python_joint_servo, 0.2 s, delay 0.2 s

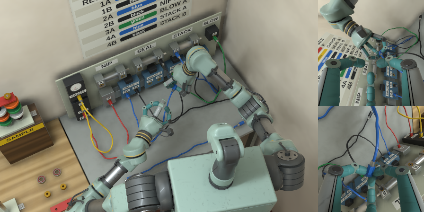R joints 56 7 -42 83 93 -121 48, 579 22 250, 16 35 -92, 69 63 36, 10, tips 0 -18 132, 10 6 131, -8 6 131. L joints 10 40 -41 131 -8 -30 107, 474 83 304, 81 -59 0, -44 -61 -66, 30, tips 0 23 132, 20 -11 133, -19 -11 132. Torso joints 510. Base. Camera -386 239 1761, 50 -8 -86, -17 -99 -1
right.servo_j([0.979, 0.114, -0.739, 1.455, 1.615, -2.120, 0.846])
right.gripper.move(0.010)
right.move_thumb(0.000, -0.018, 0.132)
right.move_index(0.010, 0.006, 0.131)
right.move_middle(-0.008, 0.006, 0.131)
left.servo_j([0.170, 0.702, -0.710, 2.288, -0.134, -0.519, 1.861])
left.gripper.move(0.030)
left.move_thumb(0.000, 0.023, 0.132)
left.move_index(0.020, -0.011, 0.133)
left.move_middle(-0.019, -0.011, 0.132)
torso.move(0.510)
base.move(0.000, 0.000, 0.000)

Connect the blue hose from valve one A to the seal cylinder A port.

right.servo_j([0.980, 0.114, -0.739, 1.454, 1.616, -2.121, 0.846])
right.gripper.move(0.000)
right.move_thumb(0.000, -0.007, 0.124)
right.move_index(0.008, -0.002, 0.127)
right.move_middle(-0.005, -0.003, 0.127)
left.servo_j([0.222, 0.541, -0.721, 2.053, -0.148, -0.407, 1.897])
left.move_index(0.020, -0.012, 0.133)
left.move_middle(-0.020, -0.012, 0.133)
